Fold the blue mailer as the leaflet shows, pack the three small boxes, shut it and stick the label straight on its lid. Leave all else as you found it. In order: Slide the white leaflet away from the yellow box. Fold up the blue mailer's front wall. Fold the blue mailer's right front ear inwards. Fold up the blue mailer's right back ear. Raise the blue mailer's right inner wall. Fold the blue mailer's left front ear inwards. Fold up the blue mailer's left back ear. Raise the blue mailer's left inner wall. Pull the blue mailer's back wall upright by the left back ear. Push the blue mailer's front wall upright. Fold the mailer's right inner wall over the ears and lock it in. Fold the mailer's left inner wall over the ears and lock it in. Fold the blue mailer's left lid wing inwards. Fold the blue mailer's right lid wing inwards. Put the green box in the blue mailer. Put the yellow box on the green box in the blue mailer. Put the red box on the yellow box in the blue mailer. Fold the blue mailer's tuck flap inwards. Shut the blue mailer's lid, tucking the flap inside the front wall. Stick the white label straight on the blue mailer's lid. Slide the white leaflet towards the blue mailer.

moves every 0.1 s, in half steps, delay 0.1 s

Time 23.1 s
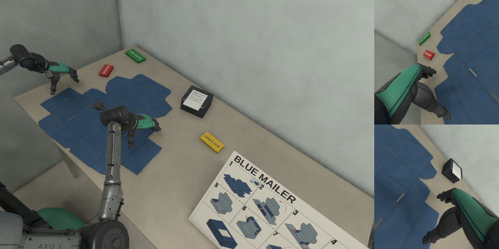C550 R478674375507600494555501583096t515488623i521605624m504606626r488607622l472603603e472633272 L389674433492600504445498416096t515512623i521394624m504394625r487393622l472396602e317641356

R502550502 L505550507
R502540502 L503542505
R500530500 L502530502
R498522500 L498522500
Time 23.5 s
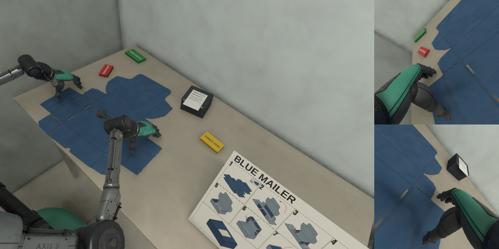C550 R479684376507600493555502583096t515488623i521605624m504606626r488607622l472603603e469636272 L390684435492600503445498416096t515512623i521394624m504394625r487393622l472396602e319642355

R498518498 L498516500
R500514500 L498514498
R500514500 L500514498
hold
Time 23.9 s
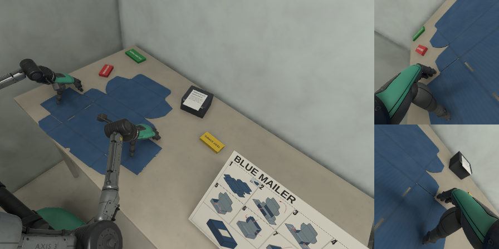C550 R478688376507600494555502584096t515488623i521605624m504606626r488607622l472603603e468636272 L390688435492600503445498416096t515512623i521394624m504394625r487393622l472396602e319642354

hold
hold
hold
R499502496 L498504498
R497502493m501500500 L495504493
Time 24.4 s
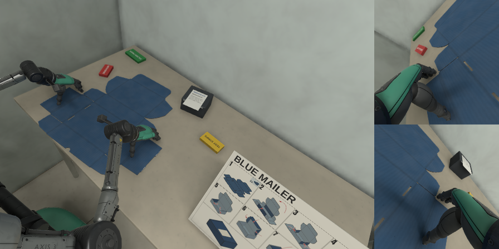C550 R478689376507600494555501583096t515488623i521605624m503607625r488607622l472603603e468637272 L390689435492600504445499416096t515512623i521394624m504394625r487393622l472396602e319643353

R496502491m501499500 L494504489
R496502487m501498500 L495504485
R500502480m501497500 L496502477498498500500
R503502472498498502500 L498502467m501503501
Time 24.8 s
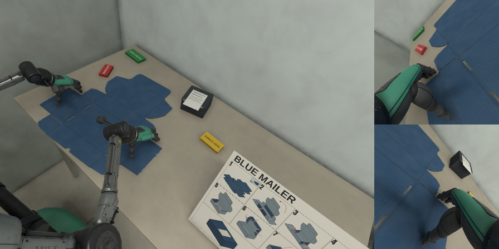C550 R478689374507600494555501583096t515488623i521605624m504608625r488607622l472603603e468637271 L389689433492600504445499416096t515512623i521394624m504391625r487393622l472396602e318643352

R506502469m500497501 L502502460498498502500
R506502467500496502500e517488467 L503504456498498502500m501503501
R509502465m499497501 L504504456m501504501
R509502465498498500500 L503504456498498502500
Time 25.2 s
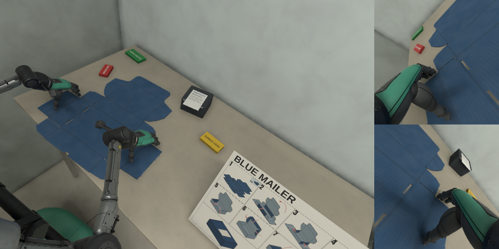C550 R479689368507600495553501585096t515488623i521605624m505607625r488607622l472603603e471635263 L389689425492600504447499415096t515512623i521394624m504392625r487393622l472396602e315645346

R507502465498498500500 L503504456498498502500
R508500467m499498501 L502502458
R506486479 L503488474498498502500m500504501
R503470494 L502474490
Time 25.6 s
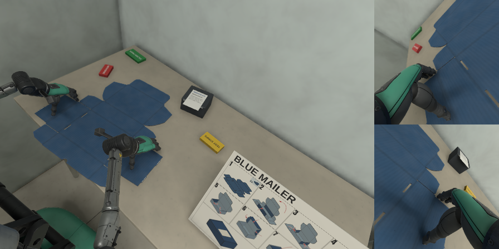C550 R480689362507600495552501585096t515488623i521605624m504606625r488607622l472603603e472634258 L390689418492600504448499415096t515512623i521394624m504393625r487393622l472396602e314646343

R504460503m500501500 L504462503m500501500
R503460505 L502462502m500498499
R502474502 L500474502
R500488502m500501499 L500488500
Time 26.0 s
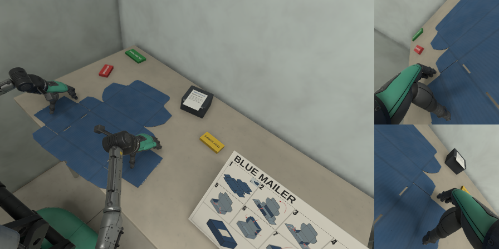C550 R481683361507600494552501585096t515488623i521605624m504606626r488607622l472603603e474632257 L390683417492600503448498414096t515512623i521394624m504396626r487393622l472396602e314646343

hold
hold
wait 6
Rm500498500
Ri498501500m500480499r500489501l500499501
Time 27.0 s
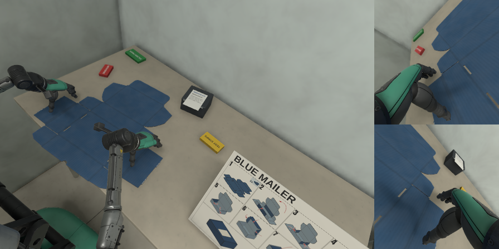C550 R481681361507600494552501585096t515488623i521605624m504606625r488607622l472603603e474632258 L390681417492600503448498414096t515512623i521394624m504394625r487393622l472396602e314646344

Ri496501499m501456486r500464495l501477507
Ri495500499m502446463r501441471l505447496
Rm502461457r502449447l507440468
Rm502484470r501475453l504465452
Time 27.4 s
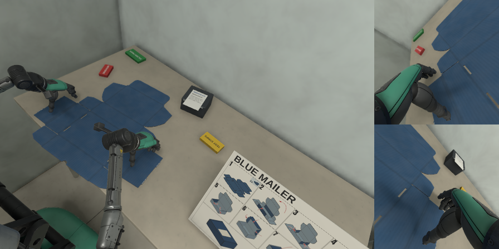C550 R481681361507600494552501585075t515488623i516605624m505552598r489553603l476560605e474632258 L390681417492600503448498414096t515512623i521394624m504394625r487393622l472396602e314646344

Rr501495479l501490467
Rm500499494l500501485
Rm500500496r501500498
R496500499t500506502i500495502m500500497r500501496
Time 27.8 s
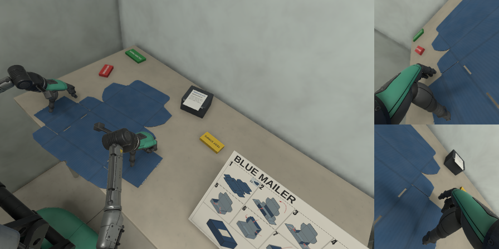C550 R481681361507600494552501585071t515488623i515605623m506543577r490539570l478538563e474632258 L390681417492600503448498414096t515512623i521394624m504394625r487393622l472396602e314646344

R463498489502500500500t500512501i500486502 L512498492500512498500
R421494476504498501500t500515500i500483496 L523496484498526498500
R392492469506498501500t500511498i500488494 L531494476498536498500
R384492469508500502500t500508493i500490487 L534494474496536497500
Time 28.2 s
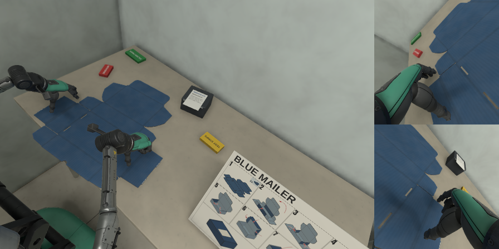C550 R474681359507600495552501585052t515500625i515591625m506543574r490540566l478539560e473633256 L392681416492600504441498419096t515512623i521394624m504394625r487393622l472396602e313645345

R384494469508500502500t500510486i501490486e469522482 L533494476496536497500
R386494470508500502500t501510485i500496492e468522486 L533496476496536497500
R386494468506500501500t500504491i500497496 L535494476498538498500
R386494468506500503500t500501498i500500499 L535496476498538498500
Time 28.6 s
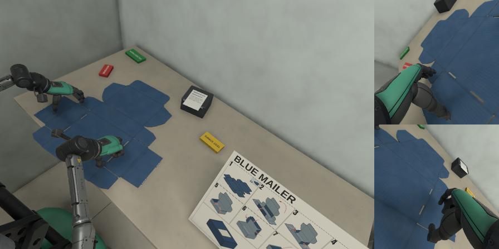C550 R448679352506600502552496585031t516515609i516579609m506543574r490540566l478539560e464639251 L400680410495600503421498439096t515512623i521394624m504394625r487393622l472396602e313643349

R384494467506500501500t500506500i501494498m500500498r500500499l500501498 L533494478498536498500
R388494468506500501500t500502499i500501500m500500499r501500500l500501500 L533496476496536497500
R421496478504500501500t501507497i501494498m500500499r500500499l501500499 L533494476496536497500
R465498491t500499498i500501500m500500501r500500501l501500501 L533494476496536497500
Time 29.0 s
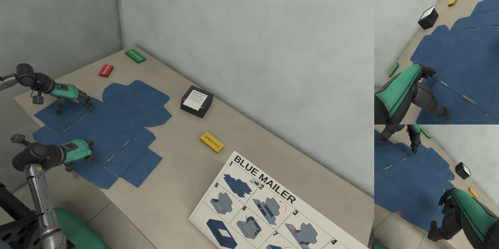C550 R428678347505600506552493585026t516518608i516575607m506544573r490540566l478539559e456643249 L406679406497600504409498459096t515512623i521394624m504394625r487393622l472396602e314642352

L535494476496536497500
L537494477496536497500
L535494476496536497500
L533496476498538498500
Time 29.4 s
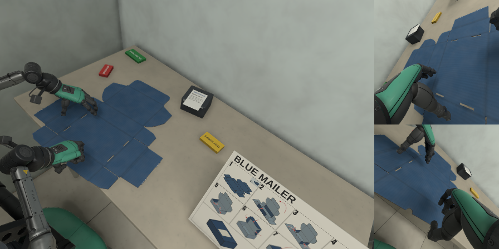C550 R423678346504600506552492585027t516518606i516576607m506543574r490540566l479539560e454644249 L414678401499600502401499483096t515512623i521394624m504394625r487393622l472396602e318640357

L533496478498538498500
L533494478496536497500
L535494476496536497500
L535494476496536497500
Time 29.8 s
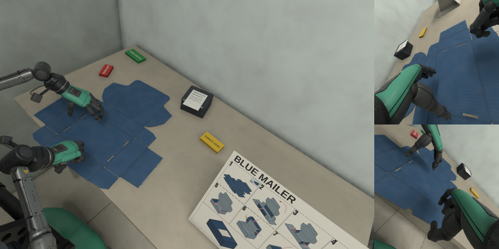C550 R423678346504600506552492585027t516517606i516576607m506543574r490540566l479539560e454644249 L421677396501600500401501513096t515512623i521394624m504394625r487393622l472396602e325638362

L523496484498524498500
hold
L500500498500502498500
hold
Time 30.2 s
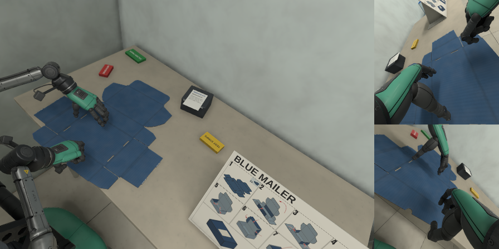C550 R423678346504600506552492585027t516517606i516576607m506543574r490540566l479539560e454644249 L426676393502600500404502527096t515512623i521394624m504394625r487393622l472396602e329638363

L500500500500500500500
R498502502 L509510498502504500500
R495506505 L530534492506512501500
R490510508 L543550488510518502500
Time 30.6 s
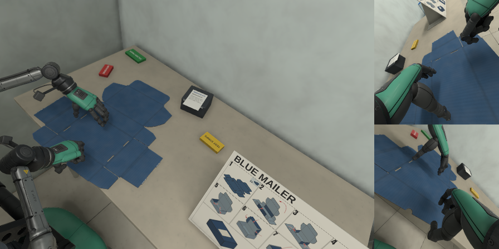C550 R423678346504600506552492585027t516517606i516576607m506544574r490540566l479539560e454644249 L426677393502600500404502528096t515512623i521394624m504394625r487393622l472396602e329638363

R490512510 L534546490508514502500
R488512508 L517532495504508499500
R486512508 L502524498
R486512509 L498522500
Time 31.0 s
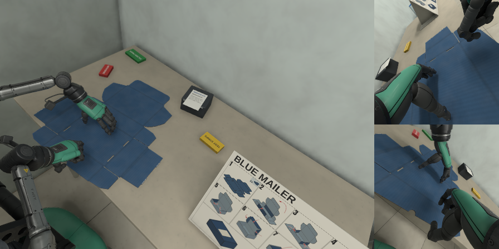C550 R421680347504600506552492585027t516517606i516576607m506544574r490540566l479539560e452645251 L433686391502600504407500537096t515512623i521394624m504394625r487393622l472396602e336638363

R490512510 L498522500
R490510510 L500520500
R490512510 Lm499499501
R492512509
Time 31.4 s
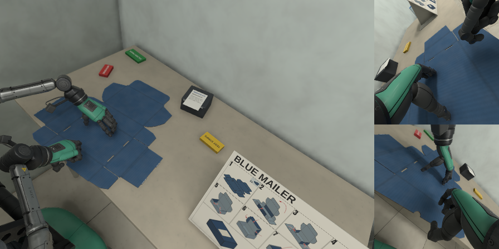C550 R419683349505600506552492585027t516517606i516576607m506544574r490540566l479539560e450646253 L433688391504600505407502537096t515512623i521394624m505395624r487393622l472396602e336638362

Lm498498501
R499502504 Lm498497501
hold
Lm498496502
hold
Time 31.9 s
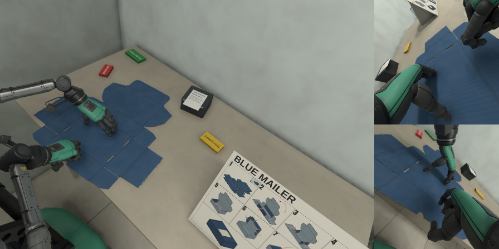C550 R417684350505600506552492585027t516517606i516576607m506544574r490540566l479539560e448647254 L433688391505600504407503537096t515513623i521394624m505395625r487393622l472396602e336638362

L498518500t500499500
R504500503 Lm498495501
hold
R506500503 Lt500498501m497494500
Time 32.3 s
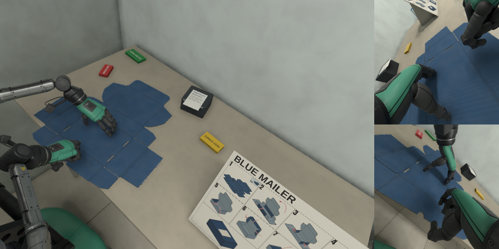C550 R417684350505600506552492585027t516517606i516576607m506544574r490540566l479539560e448647254 L433688391506600504407504537096t515513623i521394624m505395626r487393622l472396602e336638362

hold
Lt501498501
hold
R502502502 Lm498494499
R502516502e506498501 L498524500
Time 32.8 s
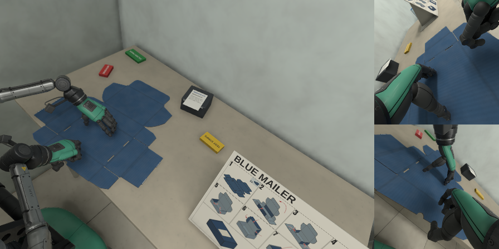C550 R418684350505600506552492585027t516517606i516576607m506544574r490540566l479539560e449647254 L433688391506600504407504537096t515512623i521394624m504394626r487393622l472396602e336638362

R503534505 L500528500t501499500
R505538505 L498532500
R505532505 L496538499m498498501
R503524505 L494538499m499500501
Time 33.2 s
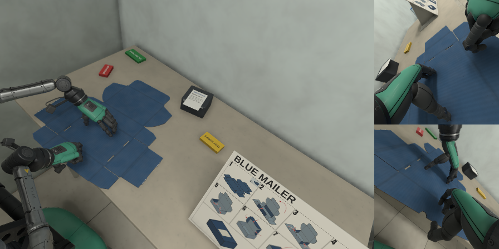C550 R418690351505600506552492585027t516517606i516576607m506544574r490540566l479539560e449647254 L433689391505600505407503537096t515514622i521394624m503390624r487393622l472396602e336638362

R503520505 L494538499
R503512505 Lt500495502m500503502
Lt500494502m500504503
R503502505 Lt500493502m500505503
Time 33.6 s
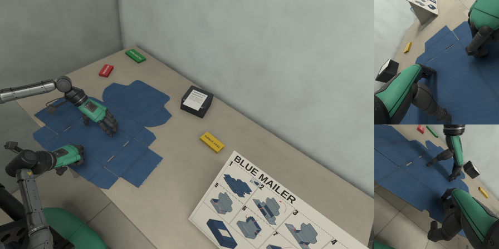C550 R418693351505600506552492585027t516517606i516576607m506544574r490540566l479539560e449647254 L434689391505600505407503537096t515515622i521394624m503389624r487393622l472396602e336638362

Lt500492502m500506503
Lm501507503
Lt500490503m501508503
Lt500489503m501509503
R503502505 Li500499500m501510503
hold
Lm501511504
R503502505 Lt500490503m501512504
Lt499490502m501513503
Lt499491502i500498499m501514503
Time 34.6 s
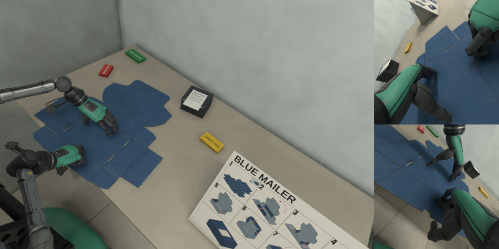C550 R418693351505600507552492585027t516517606i516576607m506544574r490540566l479539560e449647254 L434688391506600505407504537096t516516622i521395625m503389625r487393622l472396602e336638362

Lm501515503
R505500507 L490540498t499492502
R508498514 L489542496i500497499m502516504
R512498521 L487544493i500496499m502517504
R514498521 L485546491m502518504
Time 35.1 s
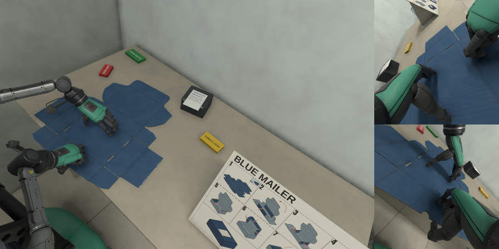C550 R419693353505600506552492585028t516517607i516576607m506544574r490540566l479539560e449647255 L434689391506600506407504537096t514515622i521394624m503389625r487393622l472396602e336639361

R513498519 L485546491m503519503
R511500516t500503499 Li500501500m504520503
hold
Rt500505498 Lt503492502m505521504
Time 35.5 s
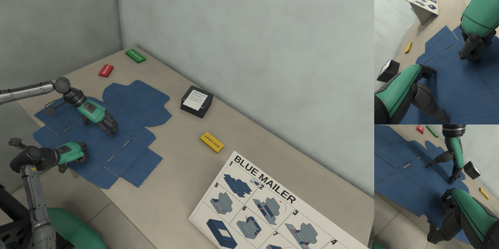C550 R419692354504600506552493585031t516514608i516576607m506544574r490540566l479539560e449647256 L434689390506600506407504536096t512516621i521393624m501390624r487393622l472396602e335639361

Rt500506497 L487546495t504492502m505522503
Rt500507497 Lm506522503
Lt505492502m506523503
Rt500508496 L487546493t505493502m506523503
R511500516 L485546491t506493502m506522503
R511494516t500508496 L484546489t507493502
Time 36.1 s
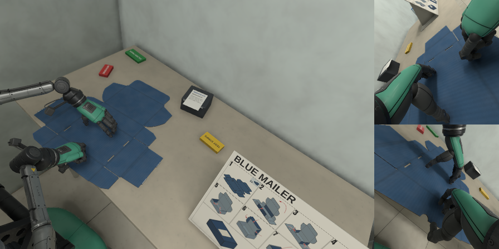C550 R419692353504600506552493585030t516515608i516576607m506544574r490540566l479539560e449647256 L433688390507600506407504536096t511515621i521394624m503395625r487393622l472396602e335639361

R513486519t500508495 L484548487
R513478519 L484548487496502511500t509494502
R512470521 Lt510494502m506519504
R516468523 Lt511494502m506518504
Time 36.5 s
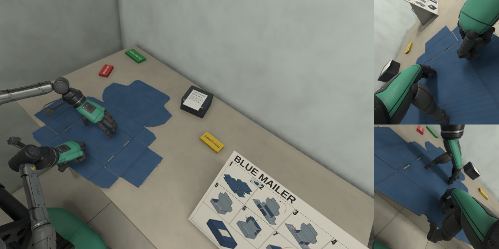C550 R419689354504600506552493585029t517516608i516576607m506544574r490540566l479539560e449647256 L433688390507599507407504536096t511515621i521394624m503395625r487393622l472396602e334639361

R517468526t499509493 Lt511494502
R519468528e510498520 Lt512494502m507518503
R519470530 Lm507517503
R517482528 Lt513495501
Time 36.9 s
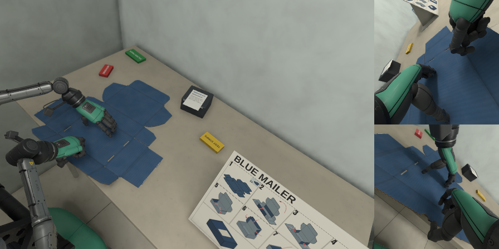C550 R420684355504600506552493585027t516518607i516576607m506544574r490540566l479539560e450647258 L433688390508599507407505536096t512514622i521394624m503396626r487393622l472396602e334639360

Rt500505495 Lm506515502
Lt512495501m505513502
Rt501502497 Lm504511502
Rt501500498 Lm503509502
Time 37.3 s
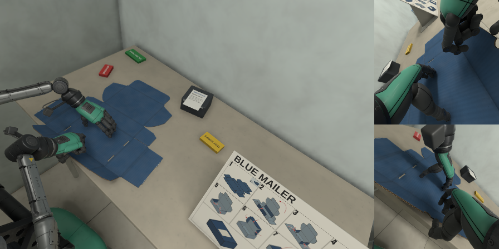C550 R420681356504600506552492585022t515522604i516576607m506544574r490540566l479539560e450647259 L433688389508599507407505537096t514513622i521394624m508401625r487393622l472396602e334639360

Rt501499498 Lm503507503
R516502521505502497500t501498499 Lt512496501m503505503
R521490529511502494500 L489550496t511496501m503504503
R524482535518500489500t502498499 L491550496t511496501m502503503
R525480538523500484500 L490550498t509496501m500501503
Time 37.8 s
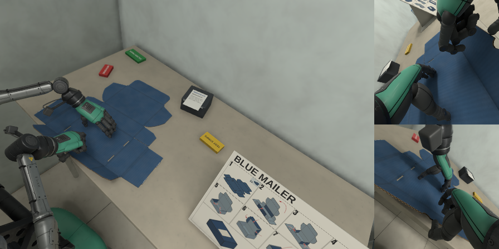C550 R422678358507599511552487584025t515520605i516576607m506544574r490540566l479539560e451647260 L433688389507600506407504537096t515513622i521394624m509400626r487393622l472396602e335639361

R524484535526500483500t502498499 L490550498m499500503
R522490535528500483500 L492550498t507496501m498499503
R521492530525500485500t500497500 L492550500m497497503
R519492526523500486500t499497501 L492550500t505496501m496496503
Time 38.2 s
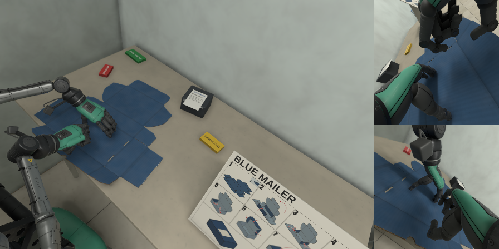C550 R426675364516595526550469581025t517520605i516576607m506544574r490540566l479539560e452646259 L433688390507600505408505538096t517513622i522394624m509400626r487393622l472396602e335639361

R529496520519500487500 L493550503t505495501m496495502
R539502510514500492500 Lt504496501m495494502
R553506500507500495500e535482478 L495550503m494492501
R561506491e542478474 Lt502496501m493491501
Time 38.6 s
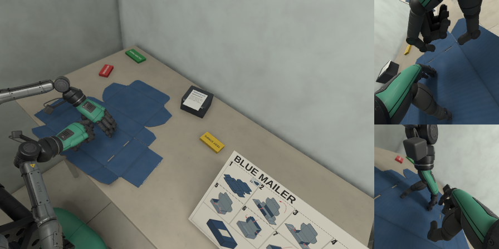C550 R431673367524589539546454575028t517517606i516576607m506544574r490540566l479539560e456644256 L433688390507600505408505538096t517512622i522394624m509400626r487393622l472396602e335639361

R567506491e542474474 Lm492490501
R565510492500500502500e538476475 Lt501495501m494491501
R563514502 Lm494493501
R557520511 Lm494495500
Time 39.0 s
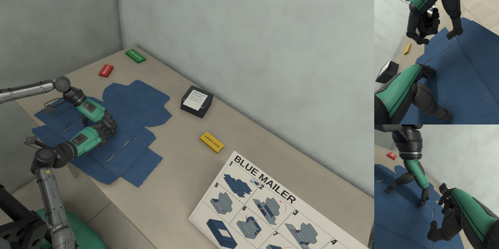C550 R444674365525588540546453575028t516517606i516576607m506544574r490540566l479539560e464639252 L433688390506600505408504538096t518513622i521394624m505392626r487393622l472396602e336639361

R547522519498500502500 Lm495498500
R530524522495500503500
R517518518 Lm496500501
Lt500495501
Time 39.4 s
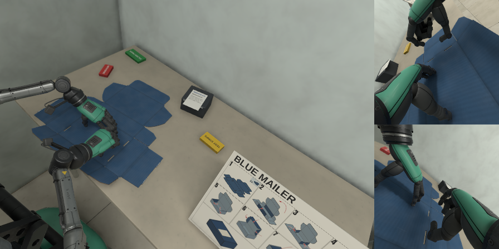C550 R451678367524589539547454576028t516517606i516576607m506544574r490540566l479539560e465638253 L433688390505600506407503538096t518513622i521394624m503390625r487393622l472396602e336639361

R505504507 Lm496501502
Lm497502502
Lm497503502
hold
Lm497504502
R503506505 Lt499494501m497504502
R505508505 Lm497505502
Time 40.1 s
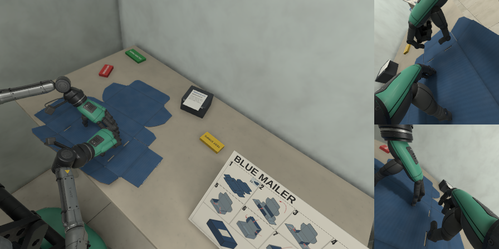C550 R451678368524589539547454576028t516517606i516576607m506544574r490540566l479539560e465638253 L433688390505600506407503538096t518513622i521394624m503391625r487393622l472396602e336639361

hold
Lt499494501m498506503
Lm498507503
hold
Lt498494501m498508503
hold
Lm499509503
hold
R501502506 Lm499510504
R484494519 Lt497493501
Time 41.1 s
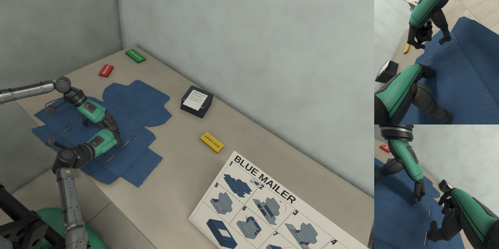C550 R452679368524589539547455576028t516517606i516576607m506544574r490540566l479539560e465639253 L433688390505600505407503537096t518514622i521394624m504391624r487393622l472396602e336639361

R461482533500500500500 Lm499511504
R445474544
R443474544500500498500e466522550 Lm499512504
R444476534500500500500e472516541 L491548502t496493502
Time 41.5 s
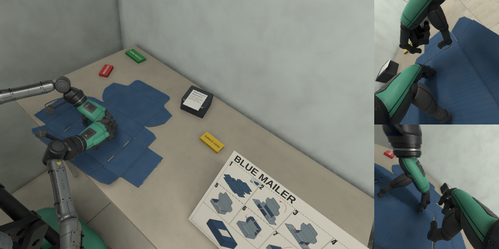C550 R443674373524589539547454576028t516517606i516576607m506544574r490540566l479539560e461642258 L433688390506600505407503537096t517514622i521394624m504391625r487393622l472396602e336639361

R450478517 Lm499513504
R453480491495500503500 Lt496493501
R459486470493500505500 Lm499513503
R462494456488500508500 Lt496492502
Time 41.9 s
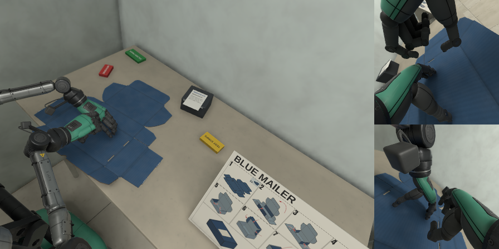C550 R433669374524589538547455576028t516517606i516576607m506544574r490540566l479539560e455645264 L434688390506600505407504537096t517515621i521394624m504392625r487393622l472396602e336639361

R467504451482500511500 Lt495492502
R470516453475500515500e494504487
R475528459470500519500 Lt495491502m500513503
R477536463468500520500
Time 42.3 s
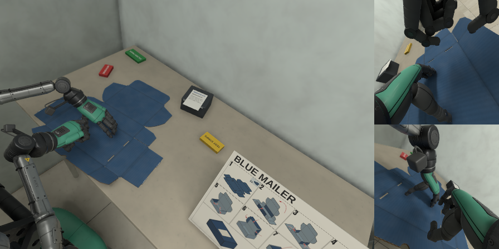C550 R424671362515596524550472582028t516517606i516576607m506544574r490540566l479539560e453646260 L434688390506600505407504537096t516515622i521394624m503393625r487393622l472396602e336639361

R478538465468500520500 Lt495491501m500513503
R481540472477500514500 Lt494492501
R488544479486500508500 Lt494492501m500514503
R494548489493500505500 Lt494492501m500515503
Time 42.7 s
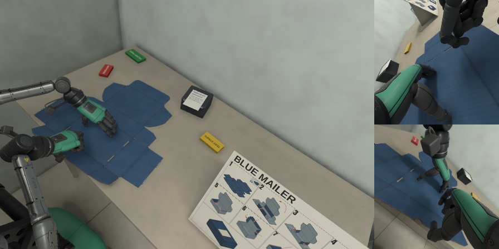C550 R419679354505600508552490585028t516517606i516576607m506544574r490540566l479539560e450647258 L433688390506600505407504537096t516515621i521394624m504392625r487393622l472396602e336639361

R499546496 Lt493491501
R505538507
R511526516 Lm500516503
R514508523
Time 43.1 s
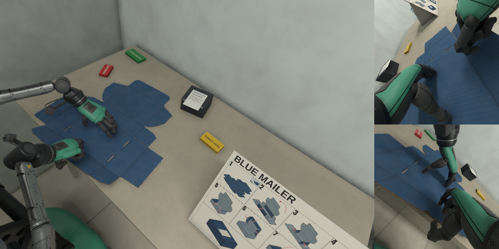C550 R419686353504600507552492585028t516517606i516576607m506544574r490540566l479539560e450647256 L433688390506600505407504537096t516514621i521394624m504392625r487393622l472396602e336639361

R512492521 Lt493492501
R513482519
R513482519e507498516 Lm501517504
R511486518t499501499e508498514
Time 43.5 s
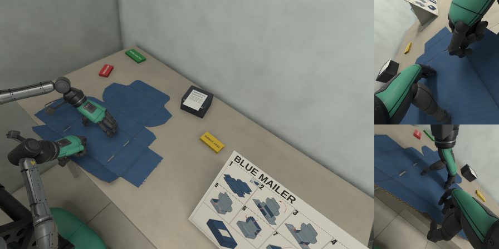C550 R421684356504600507552492585028t517516607i516576607m506544574r490540566l479539560e450647258 L434688390506600505407504537096t515515621i521394624m503392625r487393622l472396602e336639361

R509490516 Lm501518504
R508494512t499502499
hold
hold
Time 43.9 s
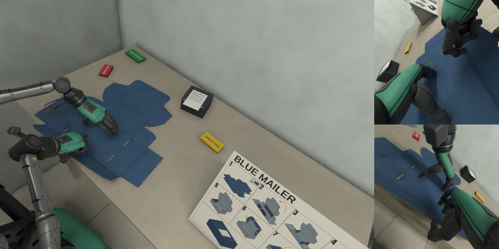C550 R422682357504600507552492585027t516517606i516576607m506544574r490540566l479539560e451647260 L434688390506600505407504536096t515515621i521394624m503392625r487393622l472396602e336639361

Lm501519503
hold
Rt499501500
R508496512502500498500
R513484519509500494500 Lm502519503
R515476525516500489500
